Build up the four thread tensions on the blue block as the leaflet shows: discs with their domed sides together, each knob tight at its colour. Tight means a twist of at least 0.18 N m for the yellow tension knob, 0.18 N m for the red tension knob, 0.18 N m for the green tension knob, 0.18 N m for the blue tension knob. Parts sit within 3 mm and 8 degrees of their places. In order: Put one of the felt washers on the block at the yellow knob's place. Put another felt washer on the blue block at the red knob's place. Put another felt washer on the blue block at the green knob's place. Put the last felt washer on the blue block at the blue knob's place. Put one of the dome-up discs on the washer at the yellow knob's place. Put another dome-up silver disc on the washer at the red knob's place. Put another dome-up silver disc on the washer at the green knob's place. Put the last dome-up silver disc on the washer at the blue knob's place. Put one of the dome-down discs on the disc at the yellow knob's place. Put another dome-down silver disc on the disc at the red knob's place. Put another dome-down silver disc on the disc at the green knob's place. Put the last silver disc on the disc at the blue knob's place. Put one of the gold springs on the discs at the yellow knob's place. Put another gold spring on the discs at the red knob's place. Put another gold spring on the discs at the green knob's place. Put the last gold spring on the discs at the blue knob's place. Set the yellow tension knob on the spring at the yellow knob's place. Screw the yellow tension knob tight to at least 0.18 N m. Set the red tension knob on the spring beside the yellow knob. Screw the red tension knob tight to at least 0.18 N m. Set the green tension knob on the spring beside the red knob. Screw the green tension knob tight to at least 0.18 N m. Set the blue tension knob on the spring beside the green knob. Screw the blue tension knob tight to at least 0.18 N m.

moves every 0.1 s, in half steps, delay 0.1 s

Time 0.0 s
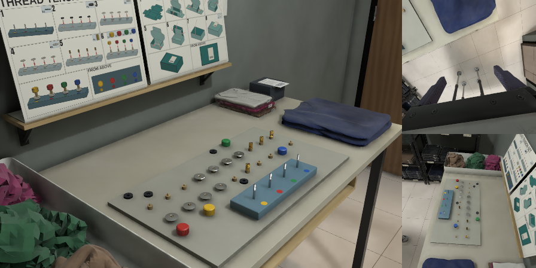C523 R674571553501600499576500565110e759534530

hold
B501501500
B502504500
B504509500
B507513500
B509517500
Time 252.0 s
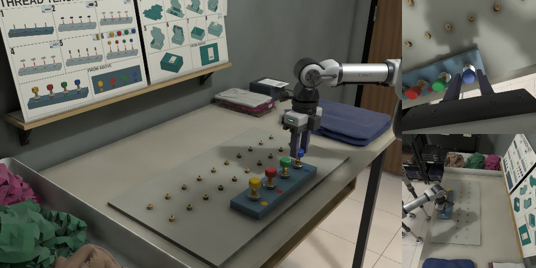C523 R569630510500600500555500583036e660571507

hold
R500502500500496500500
hold
hold
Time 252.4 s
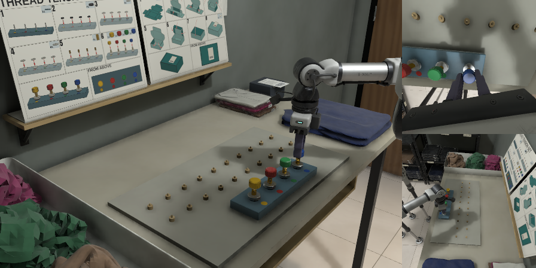C523 R569630510500600500537500593027e660571507

R500502500500550500500e500508500
R500502500500600500490
R500502500499618502500
R500500500499620502500
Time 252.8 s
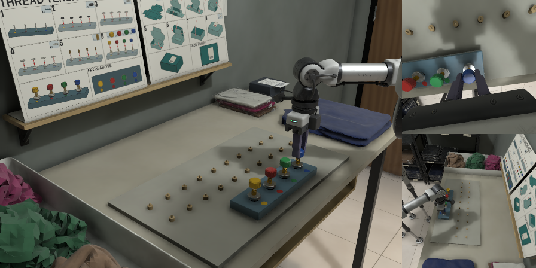C523 R569630510500600500575500566027e659571507

R500500500499620502500e505508498
R500502500499620502500
R500502500499620502500
R500502500498620504500e502510496
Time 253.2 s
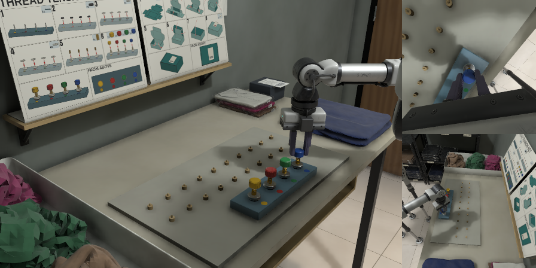C523 R569630510501600500599499483027e659572508

R500502500500620504500
R500502500501620503500
R500500500501620503500e506510497
R500500500501620503500
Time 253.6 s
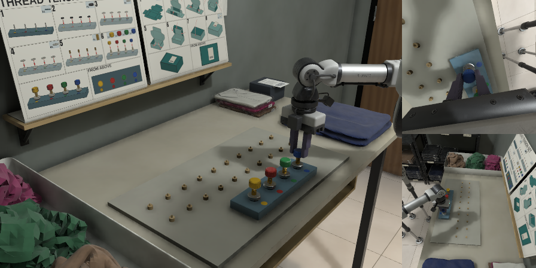C523 R569630510501600500558499419027e659573507

R500500500501620503500
R500500500500620500500
R500500500500620500500e497510501
R500500500499620502500
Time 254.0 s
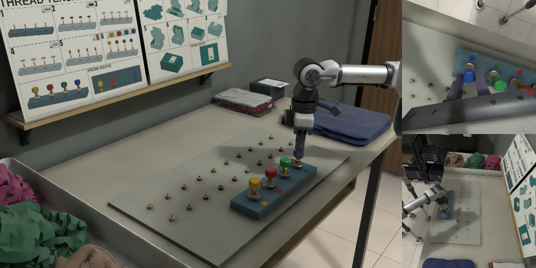C523 R569630510500600500473500404027e660574507

R500500500499618502500
R500500500499618502500
R500500500499620502500e498510499
R500500500499620502500
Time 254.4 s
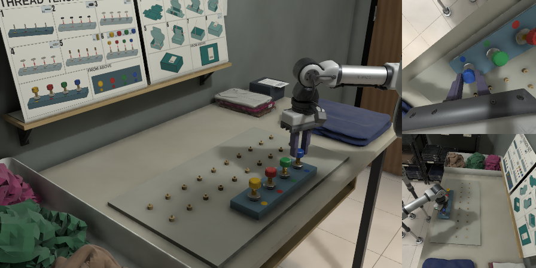C523 R569630510500600500404500471027e659576507

R500500500499620502500
R500500500499620502500e501512498
R500502500501620503500
R500502500501612503510
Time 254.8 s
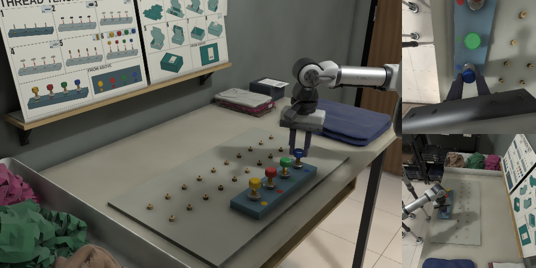C523 R569630510501600500418501557027e659578507

R502500501501570503509
R502500501501526503500
hold
hold
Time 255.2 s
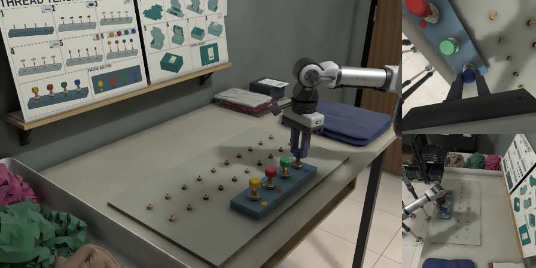C523 R569630510500600500449500586035e660578507

hold
R498502499500490500500
R498500499500450500500
R500500500501408498500e502498501
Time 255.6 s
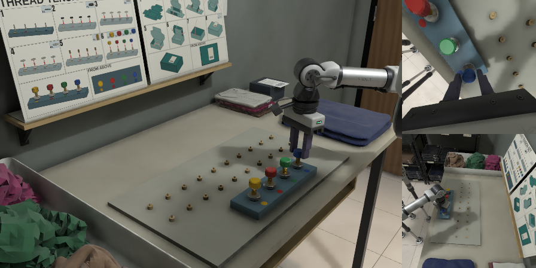C523 R569630510500600500446500584036e660578507

R500500500501388498500
R500500500501382498500
R500500500500382500500
R500500500500382500500
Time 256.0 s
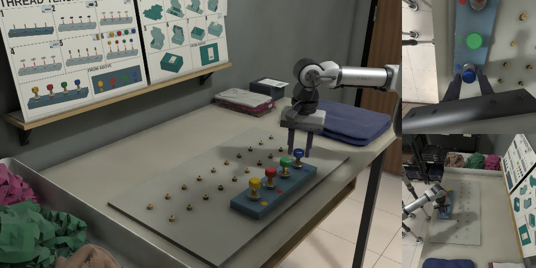C523 R569630510500600500401500512036e660576507

R500500500501382498500e497498501
R500500500501382498500
R500500500500382500500
R500500500500382500500
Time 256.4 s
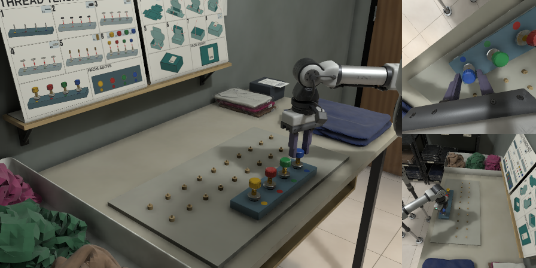C523 R569631510500600500427500431036e660575507

R500500500500382500500e500496500
R500500500501382498500
R500500500501382498500
R500498500500382500500e498500499
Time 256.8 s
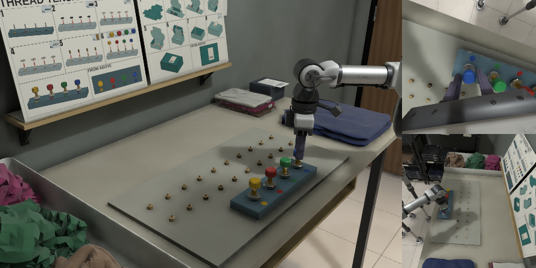C523 R569631510500600500496500400036e660574507

R500500500500382500500
R500502500500382500500
R500502500501382498500
R500498500501382498500e502498501
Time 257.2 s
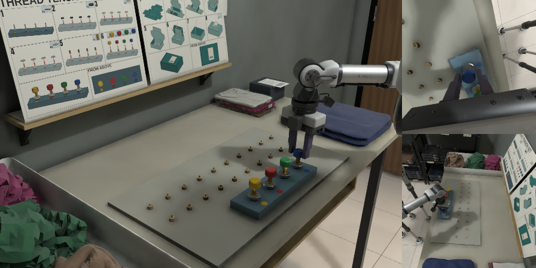C523 R569631510500600500581500442036e660572507

R500498500500382500500
R500500500500382500500
R500500500501382498500
R500500500501390498483e502500501
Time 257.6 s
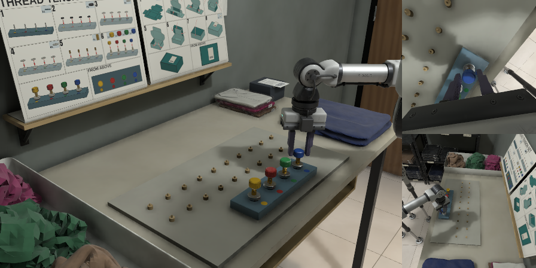C523 R569630510500600500599500515036e660572507

R500500500500432500500
R500500500500476500500
hold
hold
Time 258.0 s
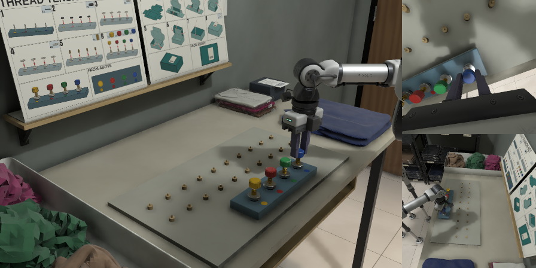C523 R569630510500600500578500563027e660572507

hold
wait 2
R500500500500546500500
R500500500500590500500
R500500500500606500500
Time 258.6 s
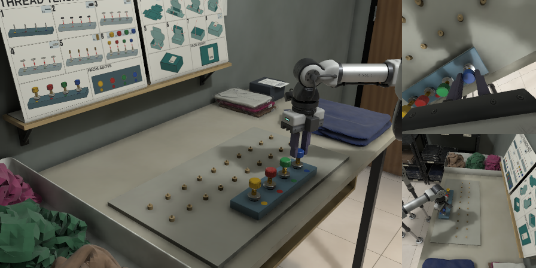C523 R569630510500600500594500534027e660572507

R500500500499608502500e500502500
R500500500499610502500
R500500500499610502500e498508499
R500500500499610502500
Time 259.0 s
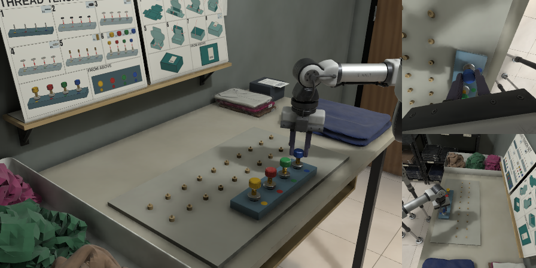C523 R569631510501600500589500455027e659572507

R500500500499608502500
R500500500499608502500
R500500500501610503500
R502500501501610503500e502510496
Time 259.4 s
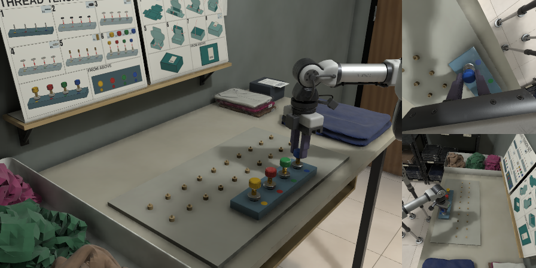C523 R569631510500600500539500408027e659572507

R502500501499608502500
R500500500500608500500
R500500500500610500500
R500500500500610500500
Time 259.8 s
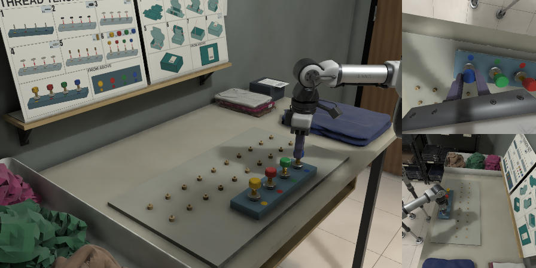C523 R569631510500600500459500409027e660573507

R500500500499608502500
R500500500499608502500
R500500500499608502500
R500500500499610502500
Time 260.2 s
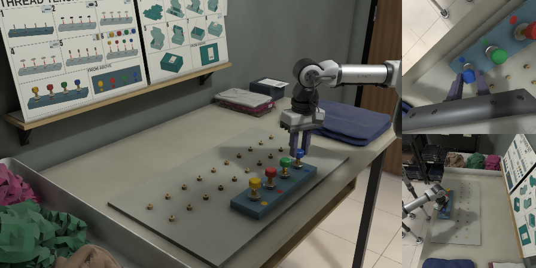C523 R569631510500600500403501476027e659573507

R500500500499610502500e505510498
R500500500499610502500
R500500500499608502500
R500500500499596502500
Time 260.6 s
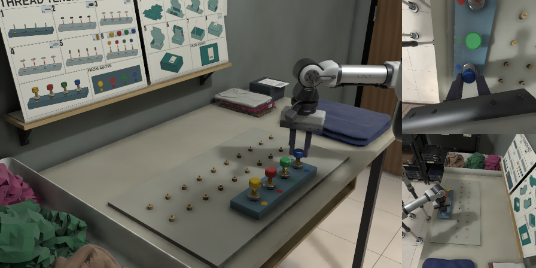C523 R569631510500600500411500545028e659574507

R500500500500582500500
R500500500500564500500e500508500
R500500500500546500500
R502500501500526500500
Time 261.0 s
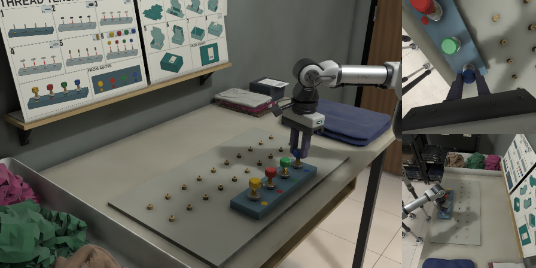C523 R569631510500600500446500584027e659574507

R502500501500510500490
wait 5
R500500500500502500514
hold
hold
hold
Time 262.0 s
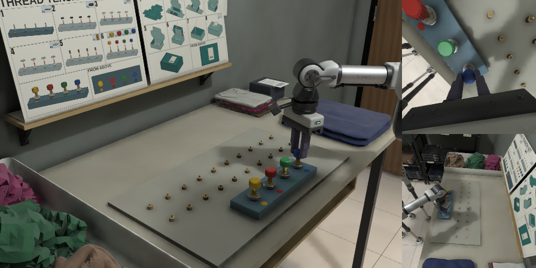C523 R569631510500600500452500588026e660575507

hold
hold
R500490500
R500470500
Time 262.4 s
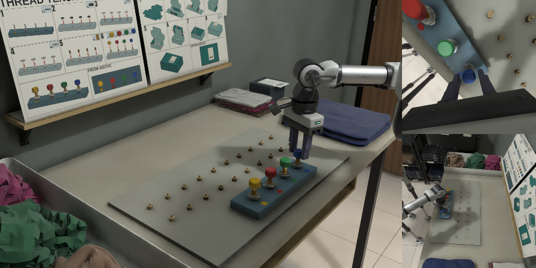C523 R569631510500600500453500588040e660575507

R505444507
R515418519
R525410529500500500519
R532420535e522430475
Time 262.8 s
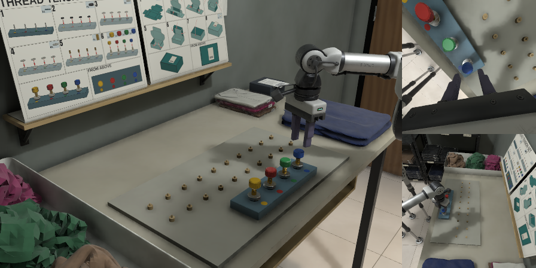C523 R570619512500600500453500588040e661568506

R530442534e522440475
R522466527
R512488515
R505498507
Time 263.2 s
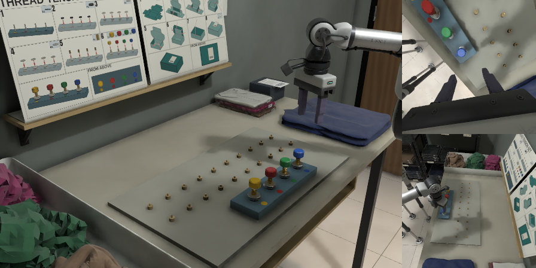C523 R576606519500600500453500588059e665558502

hold
hold
hold
hold
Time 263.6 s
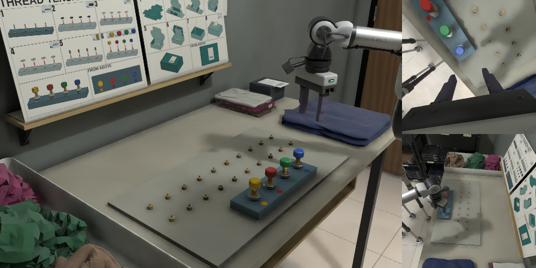C523 R577606519500600500453500588059e665558502

hold
hold
hold
hold
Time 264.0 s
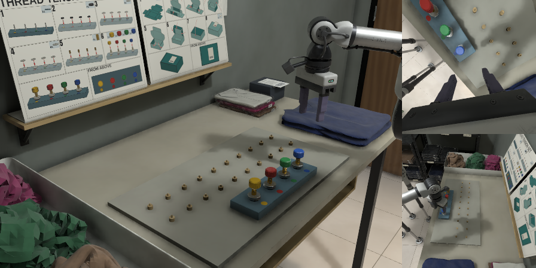C523 R577606519500600500453500588059e665558502

hold
hold
hold
hold
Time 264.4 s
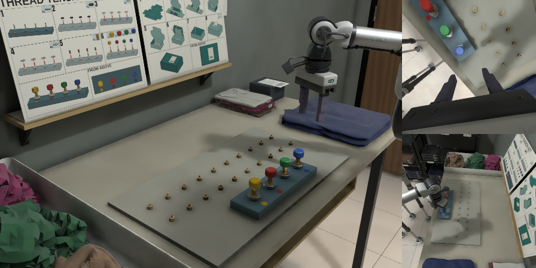C523 R577606519500600500453500588059e665558502

done
